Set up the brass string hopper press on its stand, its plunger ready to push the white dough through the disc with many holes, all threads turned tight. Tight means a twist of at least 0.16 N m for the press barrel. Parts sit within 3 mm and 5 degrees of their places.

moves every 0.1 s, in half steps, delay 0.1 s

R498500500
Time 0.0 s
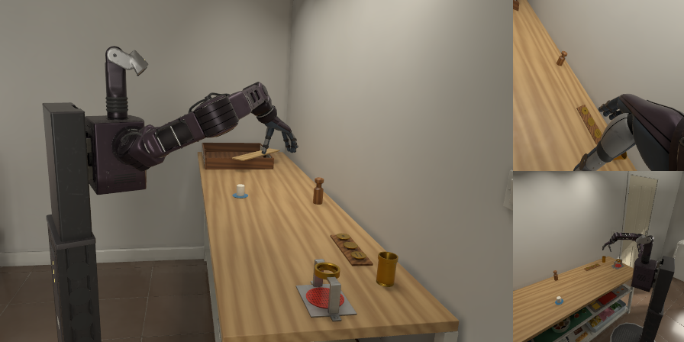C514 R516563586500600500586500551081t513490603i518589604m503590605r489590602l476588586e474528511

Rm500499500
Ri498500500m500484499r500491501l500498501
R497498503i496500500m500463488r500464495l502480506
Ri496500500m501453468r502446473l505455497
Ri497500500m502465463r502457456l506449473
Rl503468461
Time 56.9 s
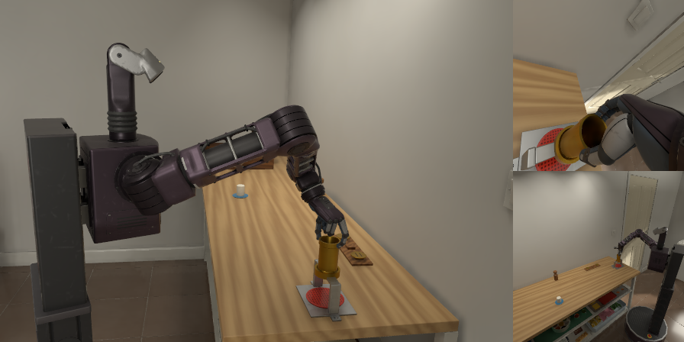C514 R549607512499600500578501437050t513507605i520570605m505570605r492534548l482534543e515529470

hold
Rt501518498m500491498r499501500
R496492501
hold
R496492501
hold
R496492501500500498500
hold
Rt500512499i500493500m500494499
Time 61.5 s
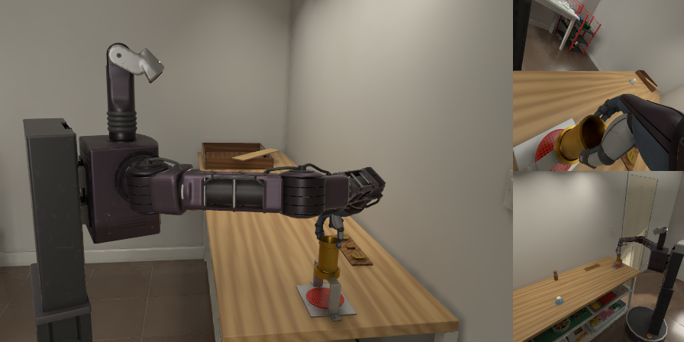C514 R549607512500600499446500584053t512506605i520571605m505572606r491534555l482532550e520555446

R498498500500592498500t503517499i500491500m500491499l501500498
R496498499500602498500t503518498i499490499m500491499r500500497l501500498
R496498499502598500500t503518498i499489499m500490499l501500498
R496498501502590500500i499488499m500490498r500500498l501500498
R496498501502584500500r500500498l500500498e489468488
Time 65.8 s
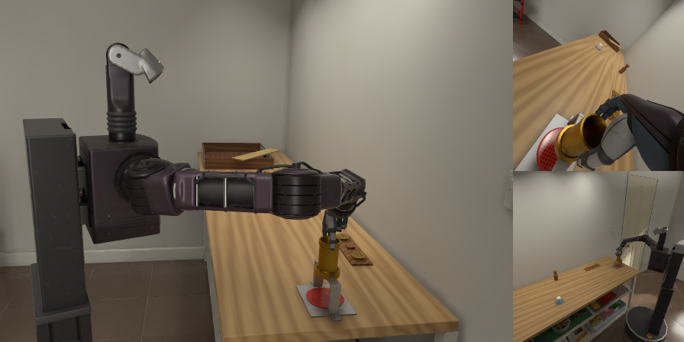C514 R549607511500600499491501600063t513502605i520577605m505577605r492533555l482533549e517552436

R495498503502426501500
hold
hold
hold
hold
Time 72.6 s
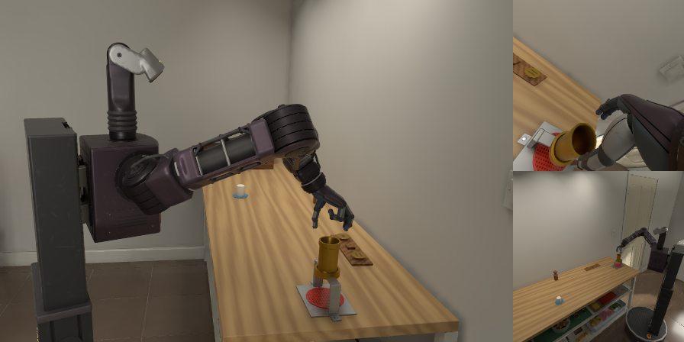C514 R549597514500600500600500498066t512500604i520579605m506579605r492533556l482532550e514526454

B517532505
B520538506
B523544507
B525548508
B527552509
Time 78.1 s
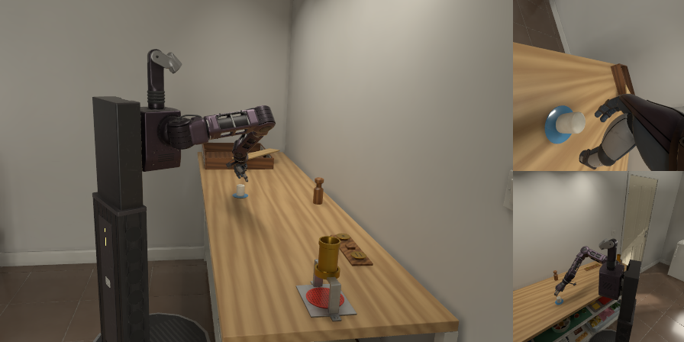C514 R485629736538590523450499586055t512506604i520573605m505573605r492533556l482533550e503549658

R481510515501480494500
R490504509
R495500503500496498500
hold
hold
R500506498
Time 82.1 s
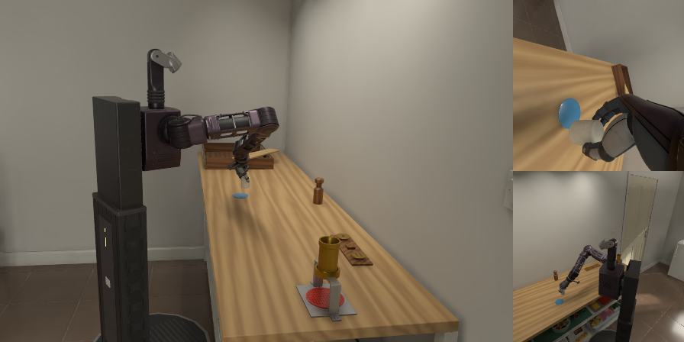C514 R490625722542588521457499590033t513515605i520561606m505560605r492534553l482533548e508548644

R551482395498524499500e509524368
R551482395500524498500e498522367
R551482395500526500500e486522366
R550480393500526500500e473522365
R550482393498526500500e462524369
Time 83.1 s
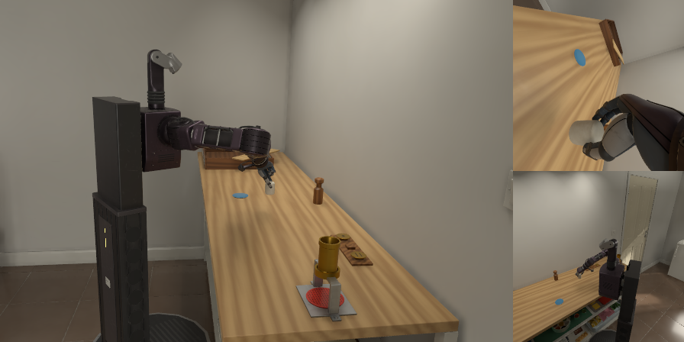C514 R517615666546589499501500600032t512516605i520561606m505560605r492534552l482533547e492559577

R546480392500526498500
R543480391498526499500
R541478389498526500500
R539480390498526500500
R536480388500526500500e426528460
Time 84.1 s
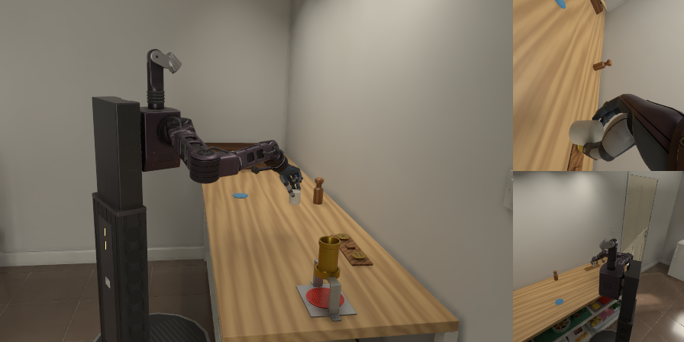C514 R536606613542588480542500591032t512516605i520561606m505560605r492534552l482533547e461571555

R524480387498530499500e465510490
R522480388500528500500
R520478386500530500500
R518478387498530500500
R515478385498530499500e491502498
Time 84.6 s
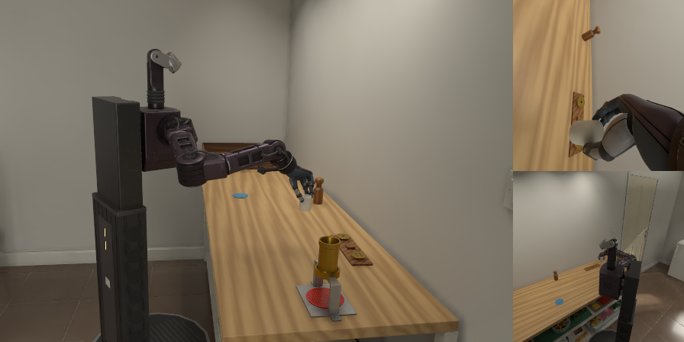C514 R542601583536589471564500577032t512516605i520561606m505560605r492534552l482533547e452573552

R515478385498530499500e496502499
R513478386500530498500
R514478388500528500500
R513478386498530500500
R513478386498530500500e524488504
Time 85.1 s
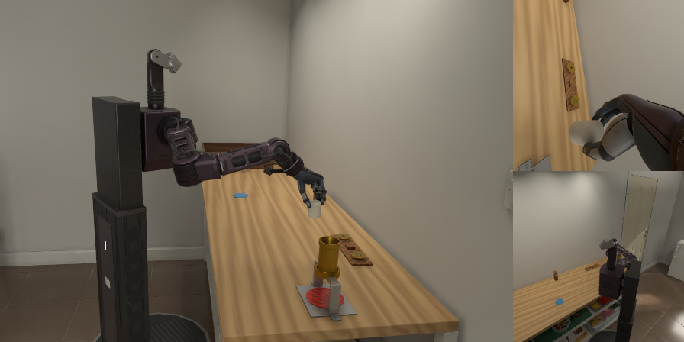C514 R545596554528589463581499559032t512516605i520561606m505560605r492534552l482533547e451572552

R513478386498530499500e531490507
R515480391498528499500e535486510
R513482400498526499500t500504499i499496499m500498500e542480510
R512488415498522500500e545484516
R510492430498518500500e543482516
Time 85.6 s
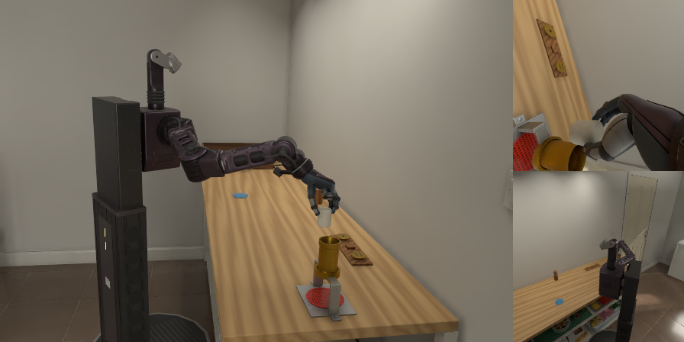C514 R548592525518589457593500538032t512516605i520560605m505560605r492534552l482533547e458568553

R508500449498514499500
R505506468496510499500
R503506485498506499500
R501504496
hold
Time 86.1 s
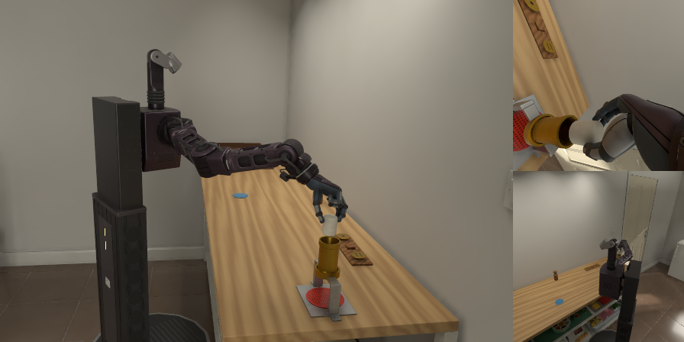C514 R549593512513588455596499527031t512516604i520560605m505560606r492534552l482533547e465566556

R501498506498500500500
hold
hold
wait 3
R499498506
hold
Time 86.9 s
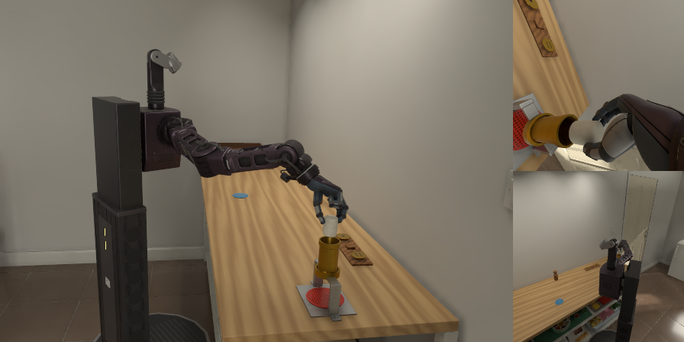C514 R549593512513588454596500527031t512516604i520560605m505560606r492534552l482533547e465565556

hold
hold
R501506504
R503514503
R503526503
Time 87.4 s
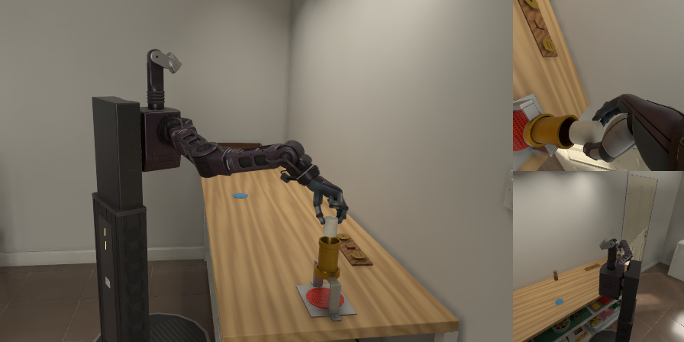C514 R549594512513588454596500527031t512516604i520560605m505560606r492534552l482533547e465566556

R501532504
R499534502500500502500
R497530503
R499524504
R499516504
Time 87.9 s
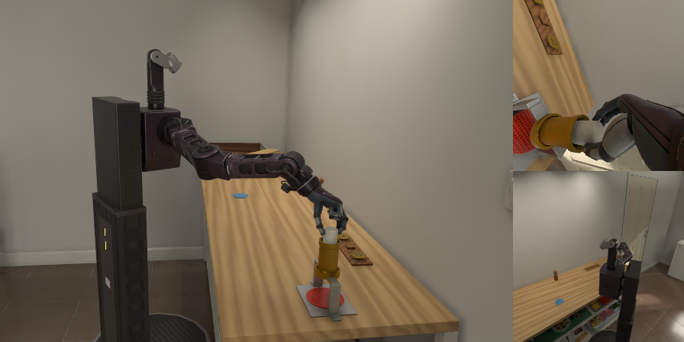C514 R550601512512588455596500527031t512516604i520560605m505560606r492534552l482533547e465568556

R499506504
hold
hold
R499498502t500503500i500498500
R499498502500498500500t500501500i500499500m500499500
Rt500499500i500501500m500501500
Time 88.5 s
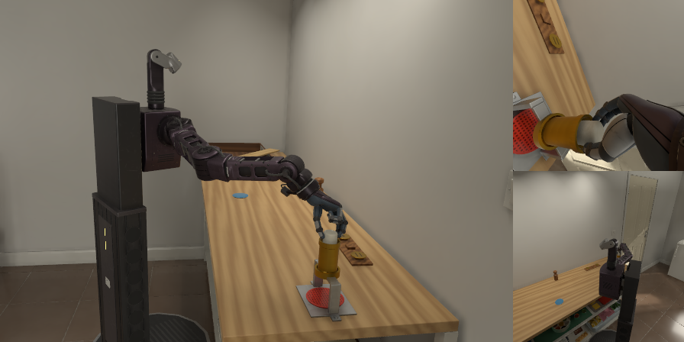C514 R550603512512588455596500527031t512516605i520560605m505560606r492534552l482533547e465568556

R499496506500498500500t500497500i500503500m500504500
R498484511t500495500i500505500m500506500
R499472521498496499500t500489500i500513500m500514500r500500501l500500501
R501470547498492499500t500491500r500500502
R506474575500488500500
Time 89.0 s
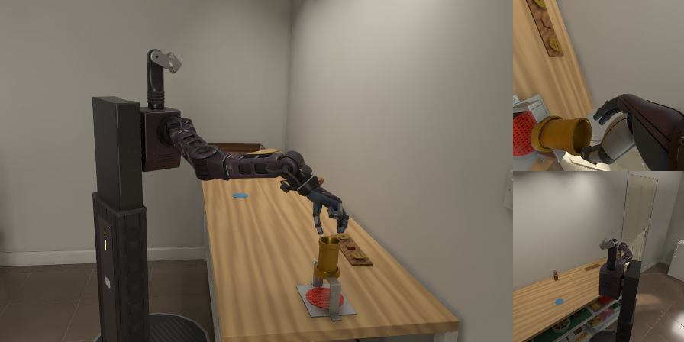C514 R550600515514588455596500529049t512508605i520569606m505570606r492534553l482533548e464568556

R509484603500486500500r500500502l500500501
R512494616500484500500l500500501e485510496
R511502623500482498500
R512506625500480500500l501500501
R512510625500480500500m500499500
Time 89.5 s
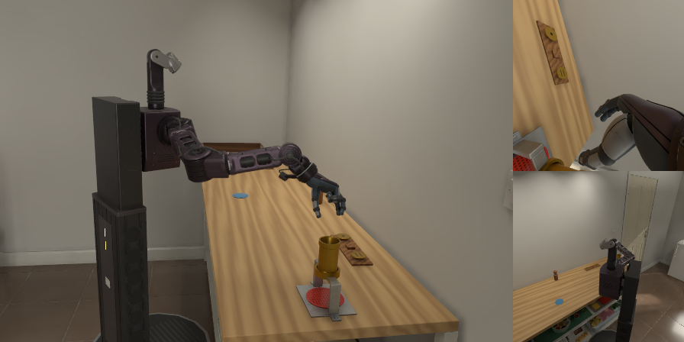C514 R553598544521587456590500543057t512504605i520574605m505575606r492534555l482533549e458569554

R511510623500482500500
R512508625500482500500
R512508625500480500500e530498511
R511508623500480500500e534498514
R512508625501480498500e537494516
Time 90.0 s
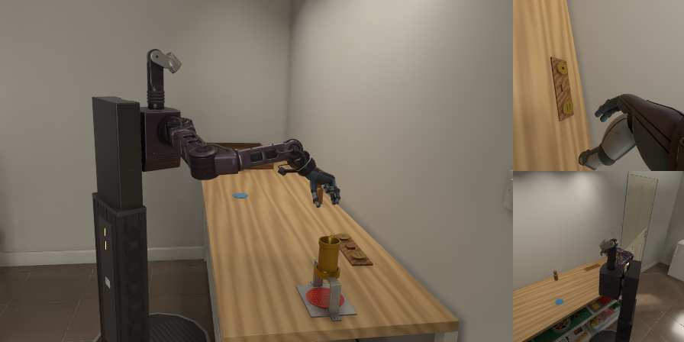C514 R556600571528587459583500556057t512504605i520574605m505574606r492534555l483533550e462568555

R511508621501482498500e542488519
R511508621500482500500e547488524
R511508623500480500500
R513508622500480498500
R512508625500480498500
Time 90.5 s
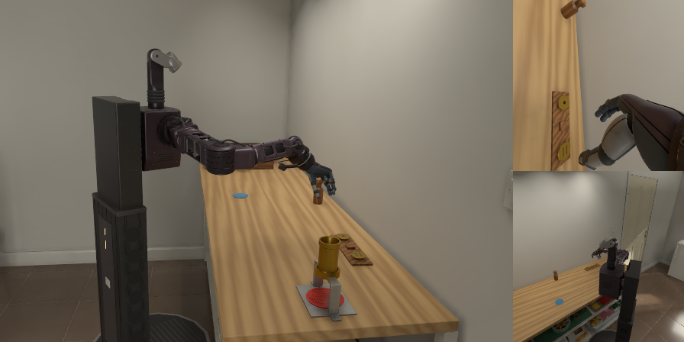C514 R559602601535587464573499569057t512504605i520574605m505574606r492534555l483533550e473565560

R511508623500482500500
R511508623500482500500
R511508621500482498500
R511508623500480498500
R511508623500480498500
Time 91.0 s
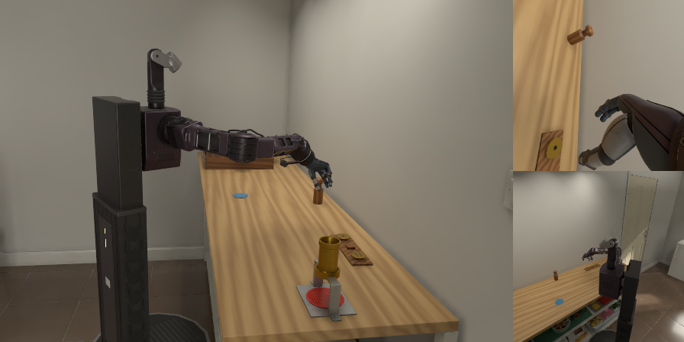C514 R563604631541586469561499579057t512504605i520574605m505574606r492534555l483533550e489559572

R511508623500482500500
R509508621500482500500
R509506621500480498500
R509506621500480498500
R511508621500482498500
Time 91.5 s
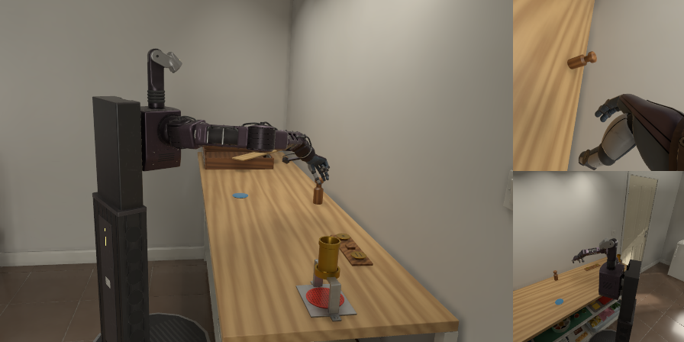C514 R567607664546586476546500589057t512504605i520574605m505574606r492534555l483533550e504555597

R511508621500482498500e530494598
R511508619500482498500e525498603
R511504619501480498500e517498603
R509506621501480498500
R511506619500480498500
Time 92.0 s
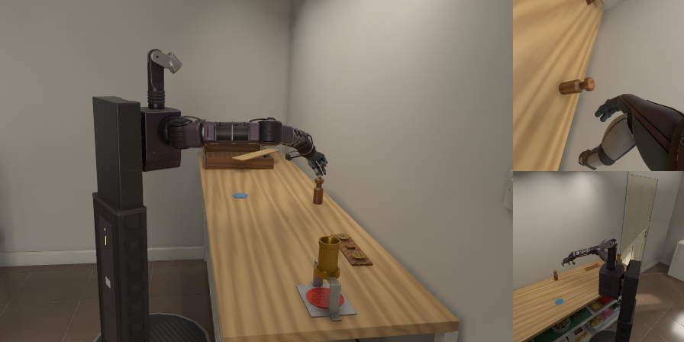C514 R570609694550585484531500595057t512504605i520574605m505574606r492534555l483533550e510555623

R509508613500482498500
R508508601500484498500
R506510583500488498500
R504512567500490498500
R503514547501492498500
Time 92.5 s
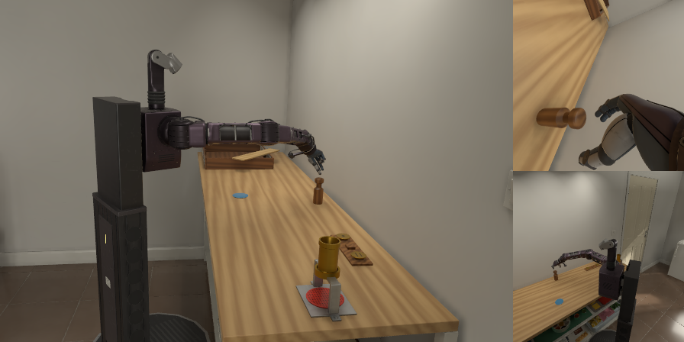C514 R573611717552585489520501598057t512504605i520574605m505574606r492534555l483533550e509559644

R501514531502494500500
R499510513
hold
hold
hold
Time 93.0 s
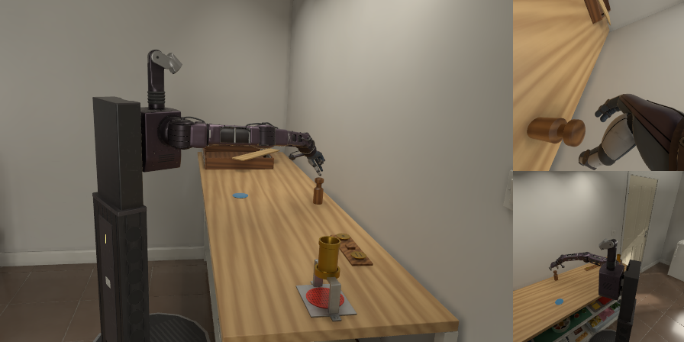C514 R573614722552585491517500599057t512504605i520574605m505574606r492534555l483533550e506564653

hold
hold
R495496497
R495496495
hold
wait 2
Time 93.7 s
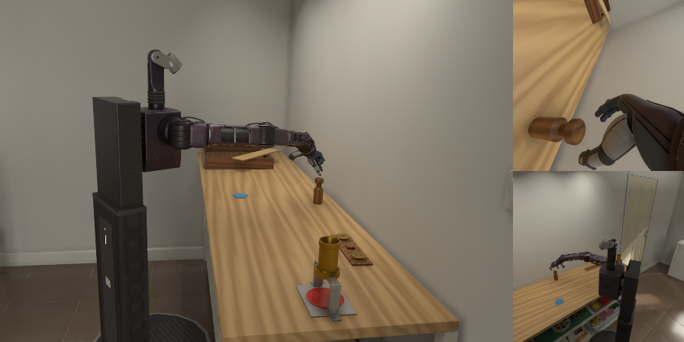C514 R573614722552585491517500599057t512504605i520574605m505574606r492534555l483533550e506564652

R496506499
R496514499
R497524497498498499500
R497530497
R498530499
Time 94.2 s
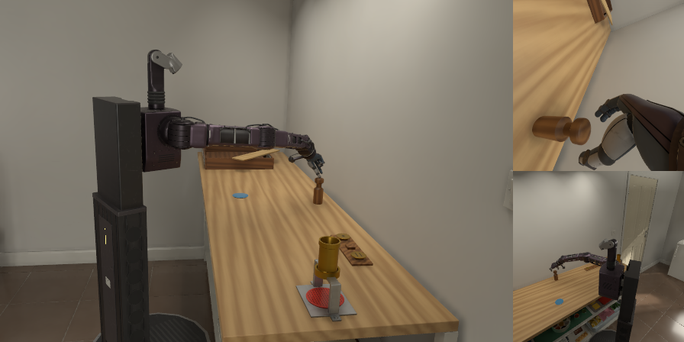C514 R573618721553585491516501599057t512504605i520574605m505574606r492534555l483533550e506566652

R496528499
R496520501
R496516499
hold
hold
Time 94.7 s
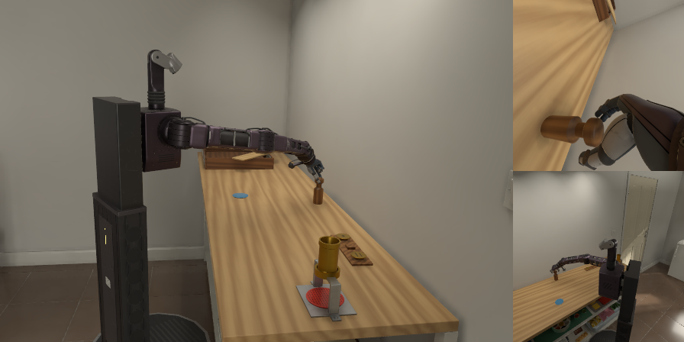C514 R573623721553585491516501599057t512504605i520574605m505574606r492534555l483533550e505569653

hold
R497498503502502500500t500505500i500495500m500495500
R497500505502502501500
Ri500495500m500495500
Rt500504500i500495500m500495500
Rt500504500i500495500m500494500
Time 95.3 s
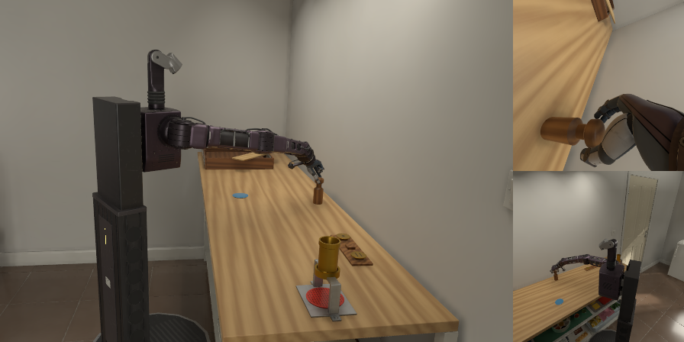C514 R573624721552585491517500599048t512508605i520569605m505569606r492534555l483533550e505570654

Rt500504500i500495500m500494500
Rt500504500i500495500m500494500
Rt500504500i500495500m500497500
Rt500499500i500495500m500500499
Rt501507499i500498499m500496498
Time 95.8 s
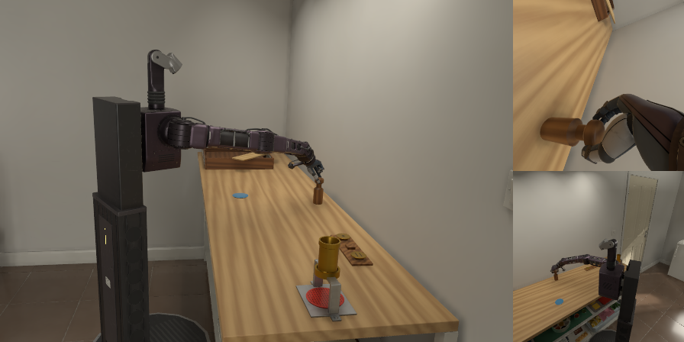C514 R573624721552585491517500599038t512512605i520562606m505563606r492534555l483533550e505570654

Rt501514498i499495499m500492498r500500498l500500498
Rt502521496i499493498m500490497
Rt501519496r500500497l500500498
Rt501519496i499491498m500489497l500500498
Rr500500498
R496490499r500500498l500500498
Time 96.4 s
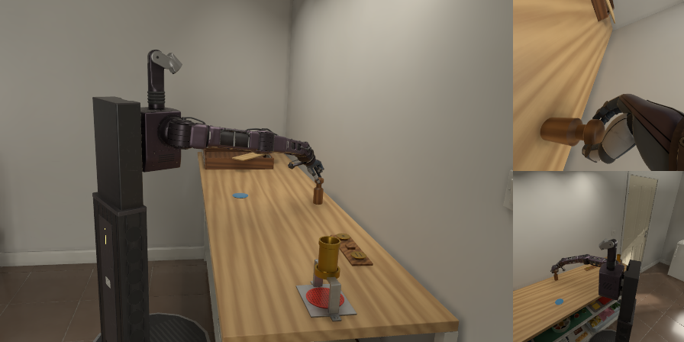C514 R573624721552585491517500599035t513514604i520561605m505562605r492534552l482533547e505570654

R497478495500502500500
R495464479500506498500r499500498l500501498
R491454457500510500500e523450441
R489452429500514500500r500500498l500501498e526440411
R487454404500516500500e519444394
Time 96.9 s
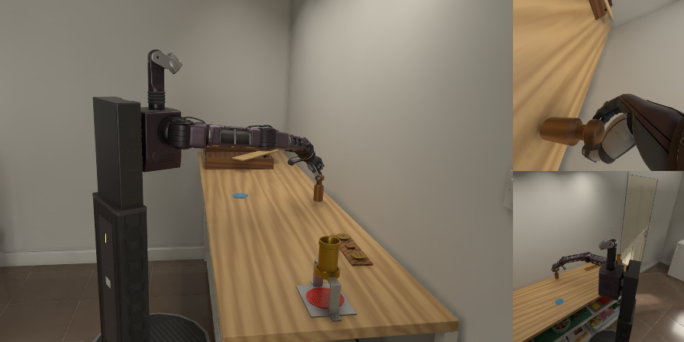C514 R572617716552585489521500598035t513513604i520561605m505561605r491534550l482534544e509561643

R484462391500516500500
R484466384500518500500r500501499l500501499
R484468384500518502500
R484470384500518500500
R484472384500518500500
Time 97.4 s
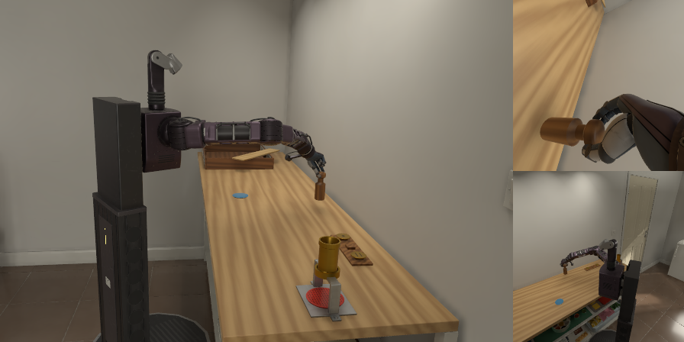C514 R569609691550585483534499594035t513513604i520561605m505561605r492535548l482535543e510554620

R486470384500518500500r499501499
R486470384499518502500e468492403
R486470382498518500500
R484472383498518500500
R484472384498518500500
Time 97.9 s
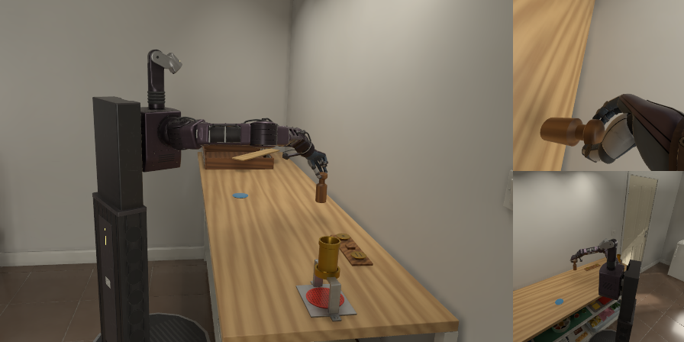C514 R566602662547585476548499588035t513513604i520561605m505561605r491535547l482535543e503553594

R486470384500518500500
R487470386500518500500
R486470384500518500500
R486472384499518502500
R487472386498518500500
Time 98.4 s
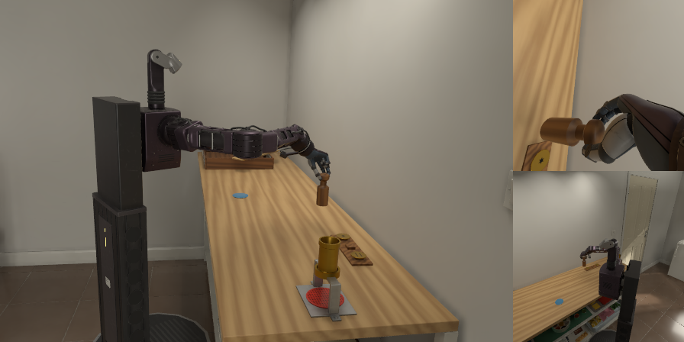C514 R562595630542585468562499579035t513513604i520561605m505561605r491535547l482535543e488559571

R487472386498518500500
R487470386500518500500
R487470386500518500500
R487472386498518500500e454534472
R486472384498518500500e459528477
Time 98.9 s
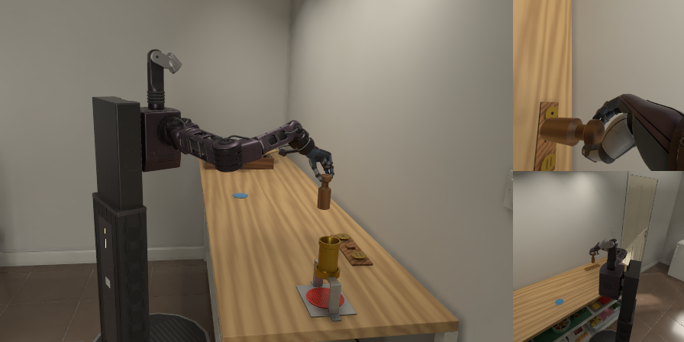C514 R559588601537585463573499569035t513513604i520561605m505561605r491535547l482535543e474566561

R487472386500518500500e462524480
R486472384498520500500
R487472388498518500500e470502485
R487472388498518500500t499519496r500501500e471488484
R488470385500518500500e471476484
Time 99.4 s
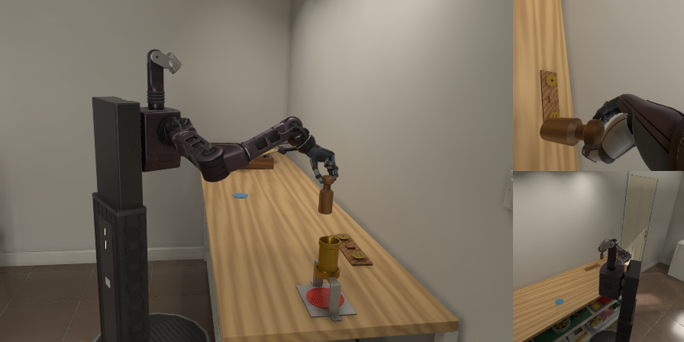C514 R556582571530585457582500557035t513513604i520561605m505561605r491536547l482535543e466568557

R487470386500518498500e481480488
R486470384498518499500e481478490
R487472386498520500500e493480496
R489472389498518500500e504482501
R489472389498518500500t502519496
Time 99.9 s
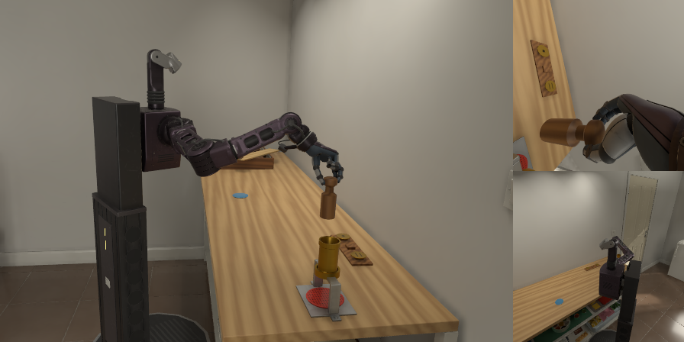C514 R553576545524585454590499545035t511514604i520561605m505562606r491536547l482535543e462564555

R490476393498518499500
R490484400500516500500
R492498416498514500500
R492512434498512500500
R496522458498510499500
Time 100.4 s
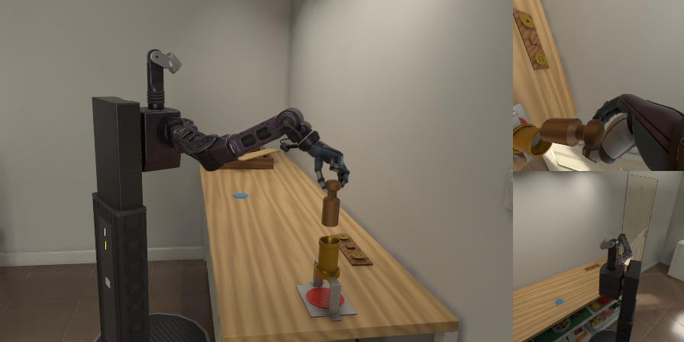C514 R550572518517586451595499532035t512514604i520561605m505562606r491536547l482535543e467560557

R497524480
R499520494498504500500
hold
hold
hold
